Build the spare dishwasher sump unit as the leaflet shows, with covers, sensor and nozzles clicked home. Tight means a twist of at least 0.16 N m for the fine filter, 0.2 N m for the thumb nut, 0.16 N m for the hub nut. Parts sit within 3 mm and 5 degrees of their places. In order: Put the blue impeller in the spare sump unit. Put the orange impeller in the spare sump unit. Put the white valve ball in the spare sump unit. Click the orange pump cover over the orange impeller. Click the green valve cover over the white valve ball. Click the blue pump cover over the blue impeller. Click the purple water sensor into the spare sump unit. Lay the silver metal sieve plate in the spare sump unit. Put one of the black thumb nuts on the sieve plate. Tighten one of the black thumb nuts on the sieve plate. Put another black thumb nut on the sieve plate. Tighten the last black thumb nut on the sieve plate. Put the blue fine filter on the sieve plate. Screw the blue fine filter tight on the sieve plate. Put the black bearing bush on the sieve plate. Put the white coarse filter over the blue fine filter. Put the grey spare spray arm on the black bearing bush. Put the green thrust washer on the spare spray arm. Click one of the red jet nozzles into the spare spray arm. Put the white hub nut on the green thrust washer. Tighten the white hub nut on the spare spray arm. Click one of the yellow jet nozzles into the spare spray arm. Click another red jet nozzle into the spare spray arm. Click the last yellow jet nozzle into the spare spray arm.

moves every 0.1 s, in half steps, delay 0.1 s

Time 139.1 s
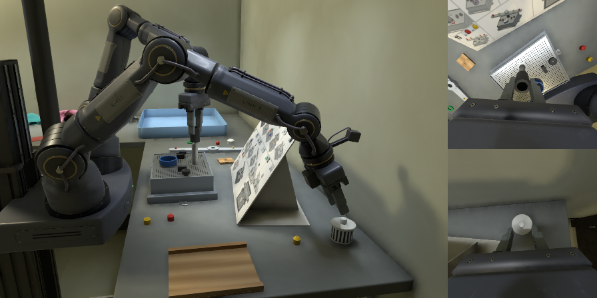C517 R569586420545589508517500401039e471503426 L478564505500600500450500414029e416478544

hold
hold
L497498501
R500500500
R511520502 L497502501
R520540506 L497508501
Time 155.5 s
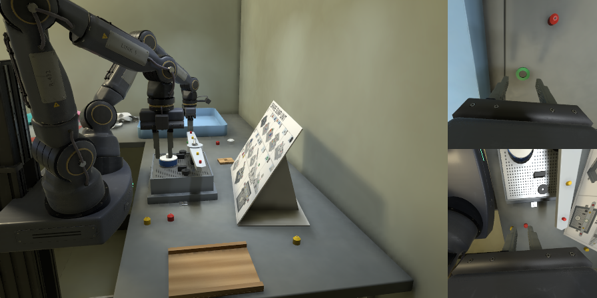C517 R460569458500600500599500517022e412477405 L461600630500600500517500401058e422495580

L499504497500500500500
hold
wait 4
L498496496
hold
hold
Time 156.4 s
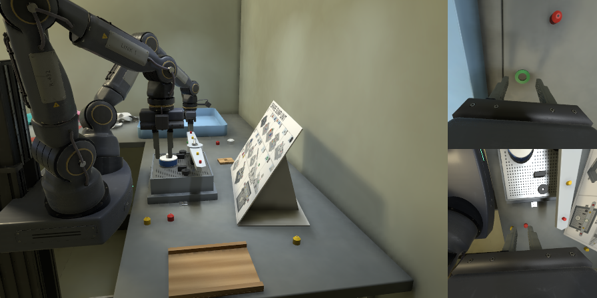C517 R460569458500600500599500517022e412477405 L461601629500600500517500401058e422496580

L499498497
hold
L499502497
L498516499
L498530499
L497534501
L497526501
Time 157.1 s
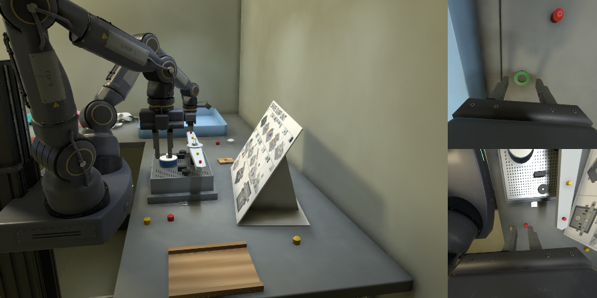C517 R460569458500600500599500517022e412477405 L461606629500600500517500401058e424498581

L498514499
hold
hold
L499498497502500501460
L499498497502500501460
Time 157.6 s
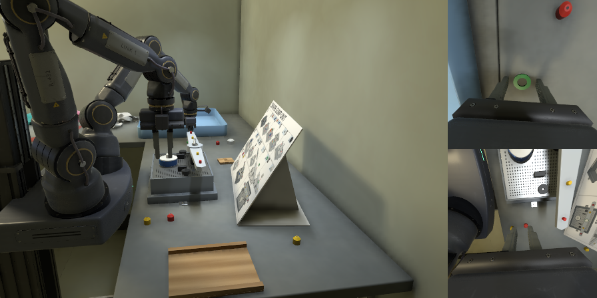C517 R460569458500600500599500517022e412477405 L461609629500600500517500401058e425499582

L498498499500500500460
hold
L498498499500500500460
L499498497500500500490
L498498499501500498490
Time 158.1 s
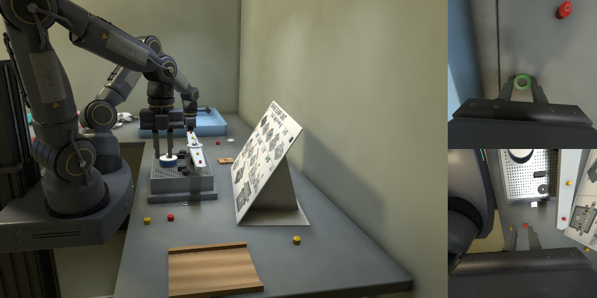C517 R460569458500600500599500517022e412477405 L461609629500600500517500401036e425499582

L498498499501500498490
L498498499500500500500
hold
hold
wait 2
L499466497
